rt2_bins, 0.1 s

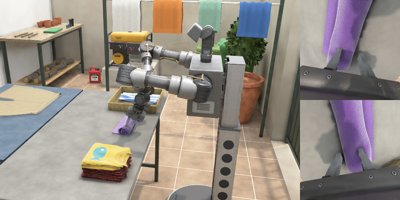R 473 -102 38, 36 5 -93, 93 -2 36, 43. L 474 64 38, 36 -5 -93, -93 -1 -35, 43. Base. Camera 62 1799 923, 16 -92 -37, -98 -17 1

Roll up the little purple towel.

0 128 128 126 128 128 128 154 128 128 126 128 128 128 155 128 128 128
